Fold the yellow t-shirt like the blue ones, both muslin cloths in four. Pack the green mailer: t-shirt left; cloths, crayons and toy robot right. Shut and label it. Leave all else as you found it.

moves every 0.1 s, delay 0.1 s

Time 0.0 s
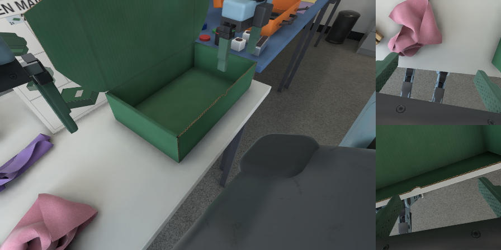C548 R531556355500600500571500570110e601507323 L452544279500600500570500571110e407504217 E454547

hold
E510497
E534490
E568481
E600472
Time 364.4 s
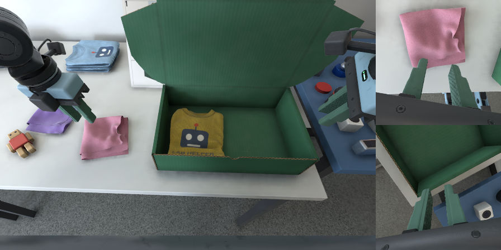C555 R570572306497598519529482594019e635522253 L436592320513599502598488484032e371541269 E500554

R514496500501503499500 L482515504497486500500
R514497500500503499500 L484517503497486500500
R515497500500503499500 L487519504498487500500
R514497500500503500500 L490523504498489500500
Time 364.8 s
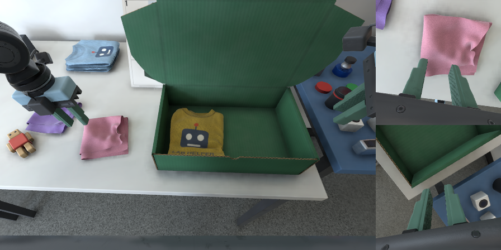C555 R576570306500598520533481592019e638524249 L428599322513599500599487505032e368543266 E500554

R512497500 L492525502499491500500
R509497500500502500500 L494523502499493500500
R507498500 L496518502500495500500
L498510501
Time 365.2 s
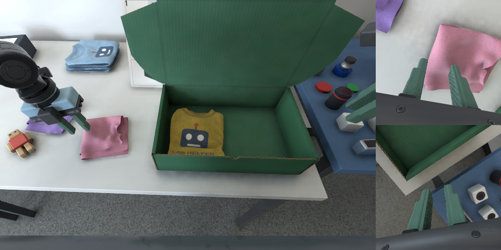C555 R581569306500598520536481591019e639525245 L425609324513599500598488518032e368547265 E500554

R501500500
hold
hold
L501503500
L501505500
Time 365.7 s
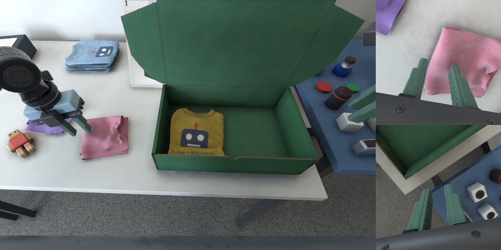C555 R581569306500598520536481591019e640526245 L425610324513599500597488519032e368548265 E500554

L500508500499500500500
L500509500e503500504
L501510500
L501509501
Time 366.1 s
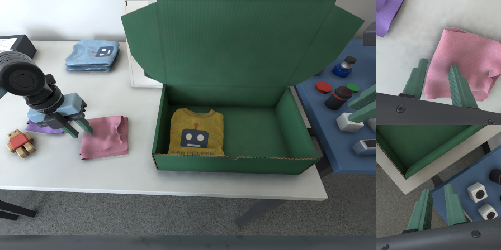C555 R581569306500598520536481591019e640525245 L425614324512599499597488519032e369548265 E500554

L501508500
L500506500500500501500
hold
hold
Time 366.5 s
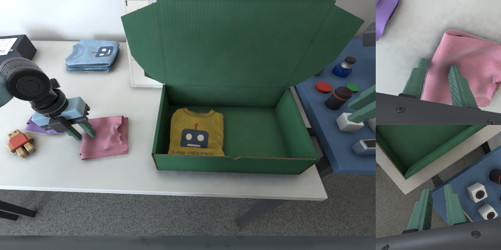C555 R581569306500598520536481591019e640525245 L425617324512599499598489519032e369549266 E500554

L501500500
hold
hold
hold
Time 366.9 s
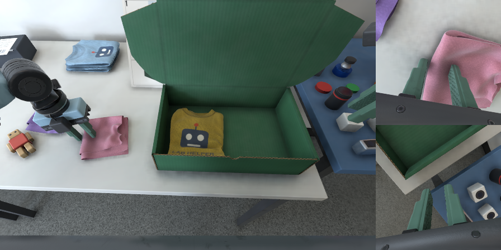C555 R581569306500598520536481591019e640525245 L426617324512599499598489519032e369549266 E500554

L500501500
hold
L500502500
L500502500
L500502500
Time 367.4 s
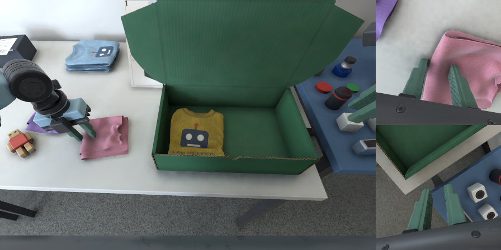C555 R581569306500598520536481591019e640526245 L426618324512599500598489519032e369550266 E500554

L500502500
L501503500500500500495
L501502500
L503502501500501499494
hold
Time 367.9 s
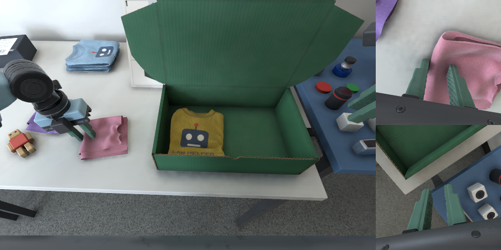C555 R581569306500598520536481591019e640526245 L426618324512599499598489519022e369550266 E500554

L503501501500500500494
L503501501
L503501500500500500494
L502501500
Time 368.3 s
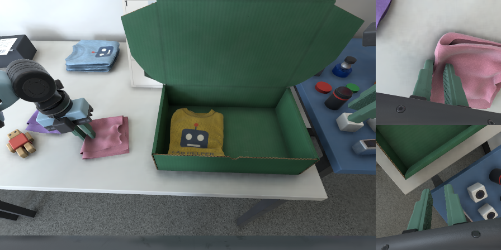C555 R581569306500598520536481591019e640526245 L427618324512599500598489519011e370550267 E500554

L502502500500500500496
L502501501
L502502500
L502502500
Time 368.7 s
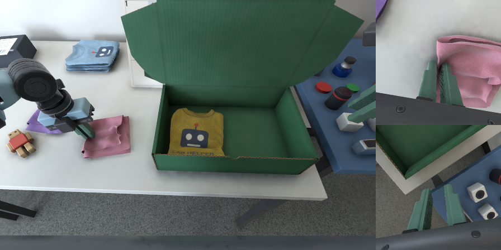C555 R581569306500598520536481591019e640526245 L428618324512599500598489519007e370550267 E500554

hold
hold
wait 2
L500497500
L500491500
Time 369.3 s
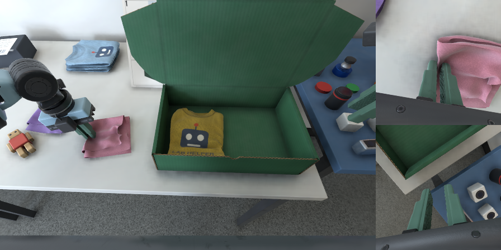C555 R581569306500598520536481591019e640526245 L428617324512599500598489519005e370550268 E500554

L501485500500501500495
L502481500
L503477500500501501500
L503474500500501501500
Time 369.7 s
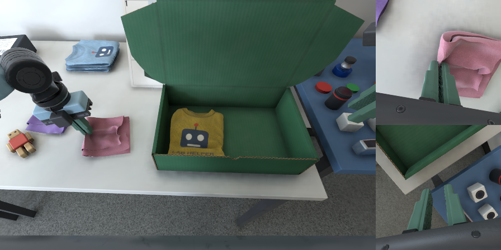C555 R581569306500598520536481591019e640526245 L429611324511599500598489518003e370548268 E500554

L505472500501502501500
L507472501502502501500
L510473502e503487505
L511474502502501500500
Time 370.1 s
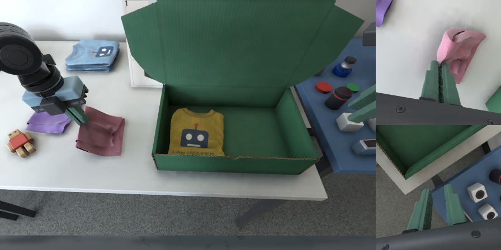C555 R581569306500598520536481591019e640526245 L431599324510599501598490515003e371544269 E500554

L512474501502502501500
L512473501502502501500
L513473501502502500500
L513474502502502500500
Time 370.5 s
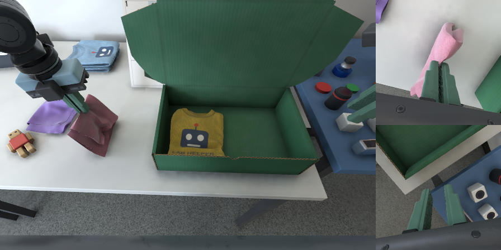C555 R581569306501598520536481591019e640526245 L437587325509599504599490512003e373540272 E500554

L512475502502502500500
L513474502502502500500
L513474502503501500500
L514475502503501500500e508485507
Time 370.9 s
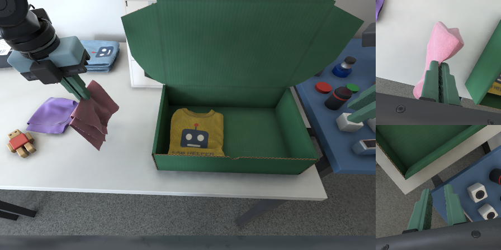C555 R581569306501598520536481591019e640526245 L442576326509599507599490509003e376536275 E500554

L514476502503502500500
L514476502502502500500
L512479502502502500500
L511482501502502500500
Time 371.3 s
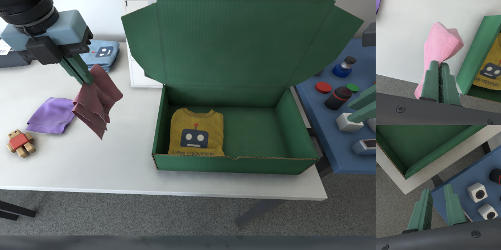C555 R581569306501598520536481591019e640526245 L448565326509599511599490507003e380530278 E500554

L509486501502501500500
L507489501
hold
hold
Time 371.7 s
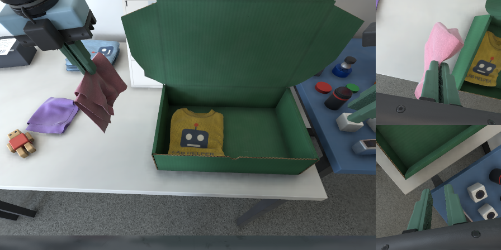C555 R581569306500598520536481591019e640526245 L452560327509599513599490505003e383527280 E500554

L500500500
hold
hold
hold
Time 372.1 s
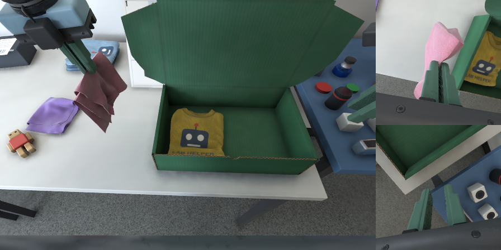C555 R581569306500598520536481591019e640526245 L452559327509599513599490505003e383527280 E500554

hold
hold
hold
B500499500
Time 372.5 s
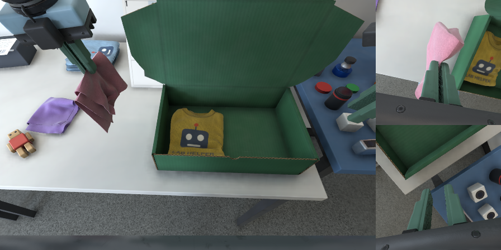C555 R581569306500598520536481591019e640526245 L452559327509599513599490505003e383527280 E500554

B501494500
B503486499
B505478498
B506473498
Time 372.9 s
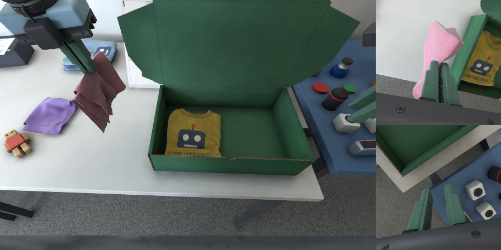C555 R582569306501598520536481591019e640526245 L452560327509599513599490505003e384527281 E500554

B506470498
B506471498
B505475498
B504481499
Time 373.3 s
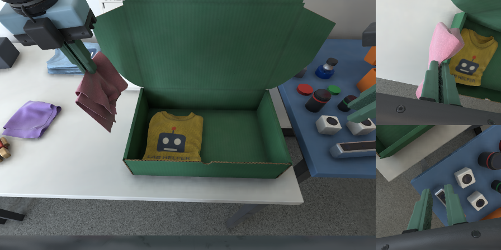C555 R581569306500598520536481591019e639526245 L452559327509599513599490505003e383527280 E500554

B502489499
hold
hold
hold
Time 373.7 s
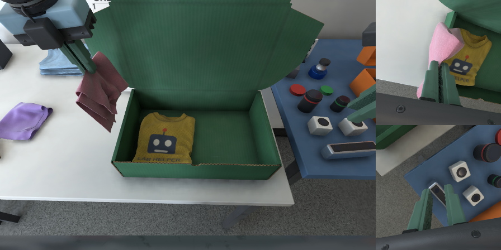C555 R581569306500598520536481591019e640526245 L452559327509599513599490505003e383527280 E500554

hold
hold
hold
hold
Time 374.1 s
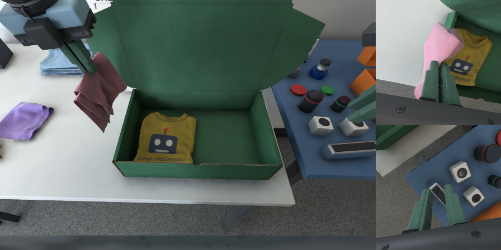C555 R581569306500598520536481591019e640526245 L452559327509599513599490505003e383527280 E500554

hold
hold
hold
hold
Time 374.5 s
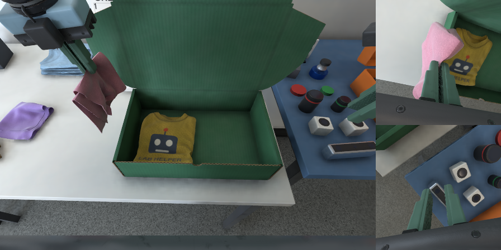C555 R581569306500598520536481591019e640526245 L452560327509599513599490505003e383527280 E500554

hold
L506500500
L513500499500500499500
L520499499
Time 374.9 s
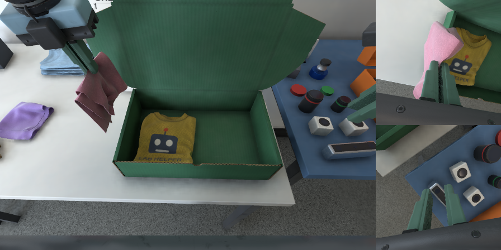C555 R581569306501598520536481591019e640526245 L455560326510599513599490505003e385527282 E500554

L524499498500499499500
L529499498500499498500
L532499499500499497500
L534500499
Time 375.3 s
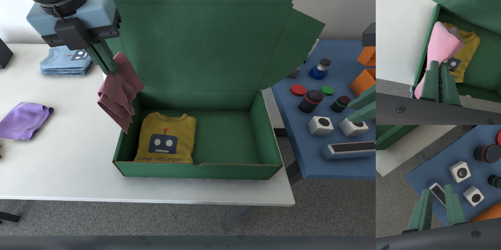C555 R581569306501598520536481591019e640526245 L465559326511599513599488506003e390526285 E500554

L535500499501499498500e523496513
L535500499501499497500e524495512
L535500500e523497511
L535502500500500498500e525498511
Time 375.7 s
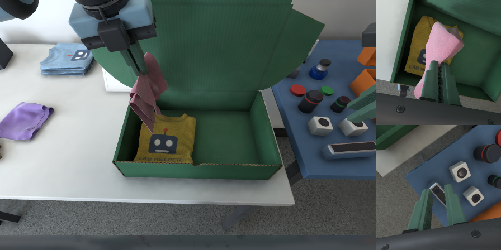C555 R581569306501598520536481591019e640526245 L480559325514598514599485508003e400525291 E500554

L535503501500500497500e525499510
L535504501500500497500
L535505501500499497500
L535507501
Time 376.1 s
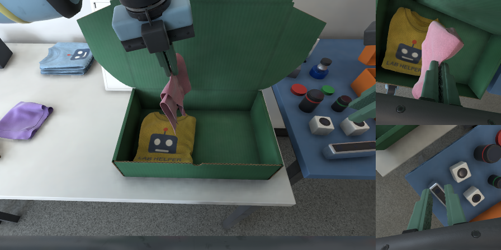C555 R581568306500598520536481591019e640525245 L495560325517598513598482508003e412523295 E500554

L535509501500500498500
L535510501500500497500
L534511502500500497500
L533511502500500497500e527503504
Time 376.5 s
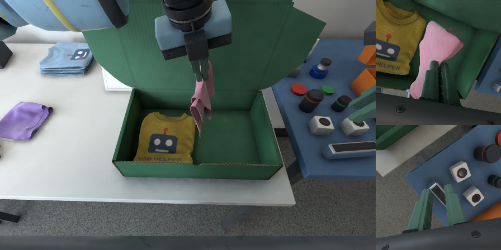C555 R581568306501598520536481591019e640525245 L511564325520597513597478509003e424526299 E500554

L533511502501499497500
L533511502501499497500
L533513502
L533514503500500498500
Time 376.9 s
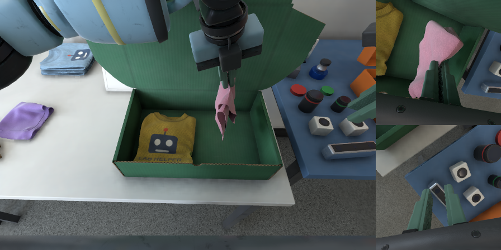C555 R581569306501598520536481591019e640526245 L525570326524596514596475510003e436528300 E500554

L533517503500499497500
L530518503500499497500
L526519503e521508497
L520519502500500498500
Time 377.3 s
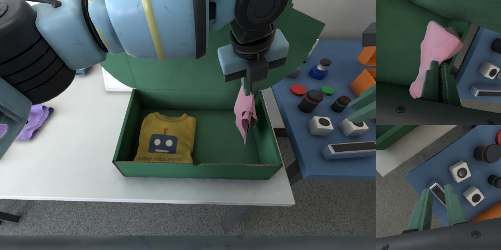C555 R581569306501598520536481591019e640526245 L539577327526596513595472511003e448533300 E500554

L515518502
L510516502
L507513501
L503508500
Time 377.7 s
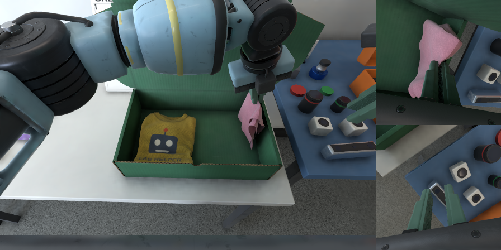C555 R581570306501598520536481591019e640526245 L545585328528595513595471511003e455537299 E500554

hold
hold
hold
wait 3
L500503501
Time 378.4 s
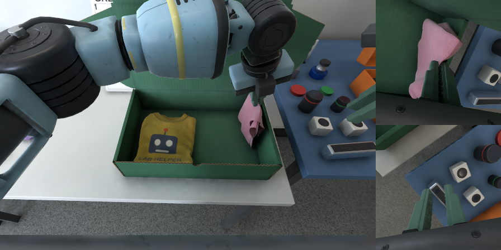C555 R581570306500598520536481591019e640526245 L545586328528595513595471511003e455538299 E500554

L499506501500499499500
L498509501
L496511501500500498500
L494512500500500498500
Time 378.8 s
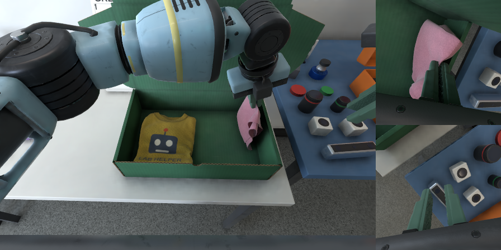C555 R581570306500598520536481591019e640526245 L544589329528595513595470512003e455540299 E500554

L491512501500500498500
L489512501499500498500
L487513500498500498500
L487512500499501498500e483506502
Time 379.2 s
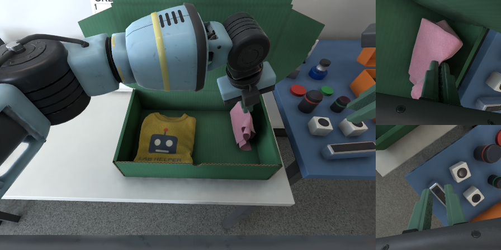C555 R581570306500598520536481591019e640526245 L540595329531594513594467512003e449544300 E500554

L487512500499501498500
L487512500498500497500
L488512500498500497500
L488512501499501498500
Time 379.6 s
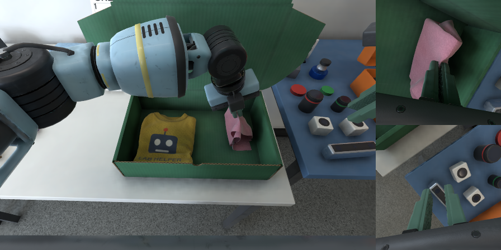C555 R581569306500598520536481591019e640526245 L534600329535593510592464512003e440548300 E500554

L488511501499501498500
L487512500498501498500
L487512500498500498500
L488512500498500498500
